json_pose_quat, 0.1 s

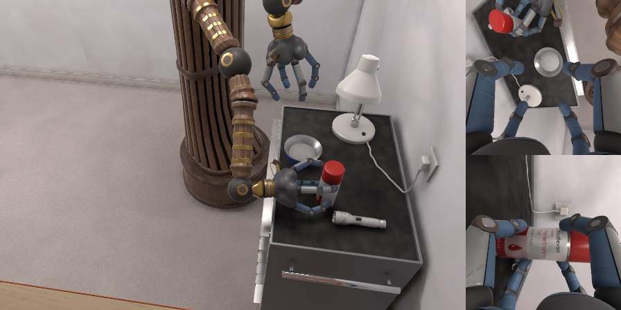R 938 -256 1046, 49 87 -9, 64 -30 70, 90, tips 0 -54 179, 54 -2 179, -2 55 179, -54 2 179. L 693 -205 1263, 33 7 -94, -31 -93 -18, 101, tips 0 61 179, 60 0 179, 0 -60 179, -61 0 179. Camera 1356 -938 2005, -54 40 -74, 59 80 0
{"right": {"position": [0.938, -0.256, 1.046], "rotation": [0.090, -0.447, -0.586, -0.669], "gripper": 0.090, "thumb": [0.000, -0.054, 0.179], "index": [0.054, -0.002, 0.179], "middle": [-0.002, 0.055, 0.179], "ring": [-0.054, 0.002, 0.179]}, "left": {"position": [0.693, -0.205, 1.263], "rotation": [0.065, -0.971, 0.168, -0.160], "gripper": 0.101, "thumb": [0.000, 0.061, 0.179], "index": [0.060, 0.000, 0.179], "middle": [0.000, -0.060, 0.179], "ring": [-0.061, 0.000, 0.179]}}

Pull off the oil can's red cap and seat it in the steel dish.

{"right": {"gripper": 0.068, "thumb": [0.000, -0.036, 0.173], "index": [0.025, 0.001, 0.168], "middle": [0.002, 0.024, 0.168], "ring": [-0.021, 0.000, 0.167]}, "left": {"gripper": 0.102, "index": [0.061, 0.000, 0.179], "middle": [0.000, -0.061, 0.179]}}
